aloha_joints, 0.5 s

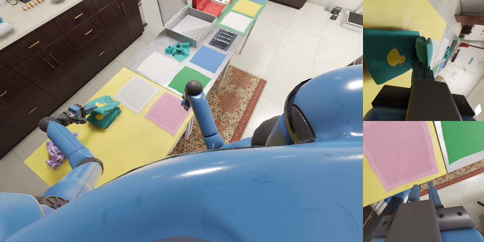R joints -5 1 118 -1 -109 -24, 456 -183 947, 17 0 -98, 48 -87 8, 26. L joints 33 24 70 54 -82 10, 628 356 943, 58 -58 -58, 41 -40 82, 6. Torso joints 740. Base. Camera 87 -18 1647, 38 -13 -91, -31 -95 0
[0.570, 0.411, 1.216, 0.936, -1.428, 0.179, 0.07, -0.095, 0.015, 2.057, -0.017, -1.898, -0.419, 0.28, 0.740, 0.000, 0.000, 0.000]

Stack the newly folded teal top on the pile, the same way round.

[0.587, 0.407, 1.195, 0.961, -1.425, 0.145, 0.00, -0.095, 0.015, 2.057, -0.017, -1.899, -0.419, 0.28, 0.740, 0.000, 0.000, 0.000]
